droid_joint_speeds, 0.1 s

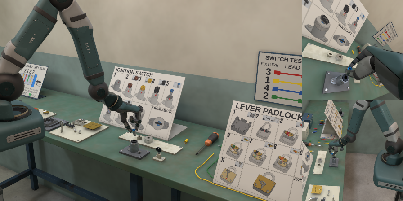R joints 18 29 138 -33 -1, 496 -128 105, 14 -6 -99, 94 -29 15, 3, tips 15 33 124, 16 59 125, 7 44 65. Torso joints 721. Camera -310 -1100 650, 65 69 -32, 73 -68 -1

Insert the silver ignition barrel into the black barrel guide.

[0.07, 0.08, 0.10, -0.26, -0.04, 1.00, 0.000, 0.000, 0.000, 0.000, 0.000, 0.000, 0.000, 0.000, 0.000, 0.000]
